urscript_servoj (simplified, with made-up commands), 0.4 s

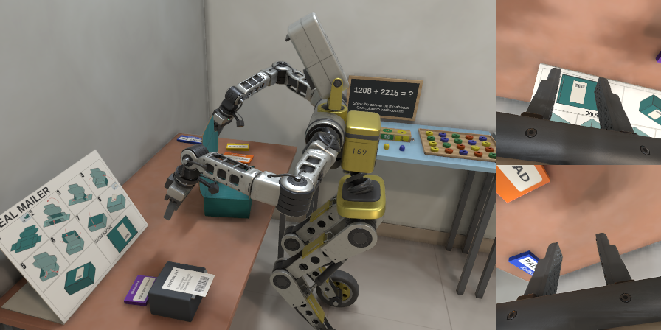R joints 107 35 -105 103 -104 71 -98, 526 -123 883, 45 0 -89, 16 98 9, 40. L joints 119 86 -111 103 86 -73 18, 452 455 896, 42 0 -91, -1 100 -1, 40. Torso joints 285. Base. Camera -21 1338 1565, 23 -85 -47, -96 -26 0
right: servoj([1.8645, 0.6075, -1.8408, 1.8012, -1.8071, 1.2443, -1.7018])
right: rq_move(163)
left: servoj([2.0775, 1.5089, -1.9448, 1.8039, 1.5067, -1.2796, 0.3138])
left: rq_move(163)
set_torso([0.285])
set_base([0.000, 0.000, 0.0000])

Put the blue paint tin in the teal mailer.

right: servoj([1.8194, 0.5952, -1.8129, 1.6938, -1.8024, 1.2312, -1.4898])
right: rq_move(75)
left: servoj([1.9553, 1.3990, -1.9612, 1.3812, 1.6282, -1.3254, 0.0437])
left: rq_move(70)
